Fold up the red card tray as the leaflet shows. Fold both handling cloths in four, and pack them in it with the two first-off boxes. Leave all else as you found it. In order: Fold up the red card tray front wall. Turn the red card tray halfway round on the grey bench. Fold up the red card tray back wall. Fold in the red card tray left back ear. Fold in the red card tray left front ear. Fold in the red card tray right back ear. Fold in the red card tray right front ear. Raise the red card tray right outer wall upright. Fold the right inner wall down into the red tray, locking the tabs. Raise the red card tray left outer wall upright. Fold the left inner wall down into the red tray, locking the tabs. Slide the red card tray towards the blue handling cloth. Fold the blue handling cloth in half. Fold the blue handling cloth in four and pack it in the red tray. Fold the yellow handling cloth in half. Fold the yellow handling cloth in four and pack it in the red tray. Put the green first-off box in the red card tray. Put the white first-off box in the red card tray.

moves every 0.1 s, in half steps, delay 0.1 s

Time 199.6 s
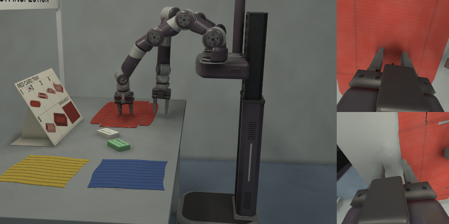C515 R490640763494600501401494509050e503514770 L444644768505593537599500487049e485538737

B490500500
L502500501 B477500500
B463500500
B451500500
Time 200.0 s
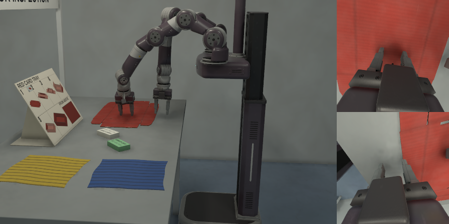C515 R493641762495600501401495509050e507514770 L447644768505593537599500487049e490537737

B443500500
B438500500
B439500500
B443500500
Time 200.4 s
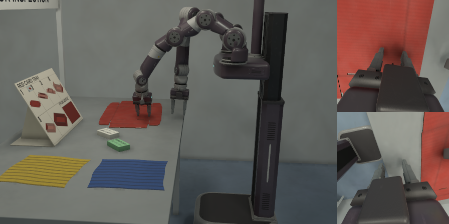C515 R517640759494600501401494509050e530514767 L472644765505593537599500487049e513537734

B451500500
B462500500
B476500500
B490500500
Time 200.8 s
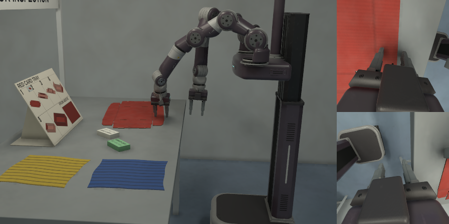C515 R539640757494600501401494509050e551514764 L493644762505593537599500487050e534538731

L495502502
hold
hold
hold
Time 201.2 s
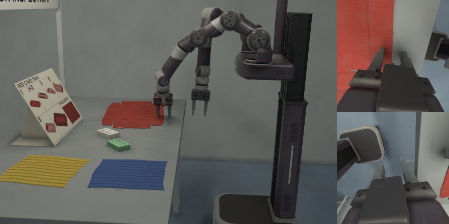C515 R540641757494600501401494509050e554514764 L495644762505593537599500487049e536537731

hold
R499498511501500503500 L501490503496498500480
R497498521499500506500 L498482504488496501500
R498498528500500509500 L497478507486496502500
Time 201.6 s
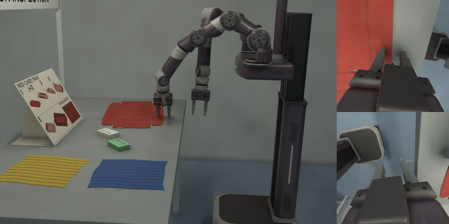C515 R540640757494600501401494509050e554514765 L495643762505593536599500488030e536537731

R500498533502498510500 L498480510484496501500
R501498536502498510500 L491486516482494501500
R499498537501500512500 L479492521484494501500
R498500539501500512500 L474498528484494501500
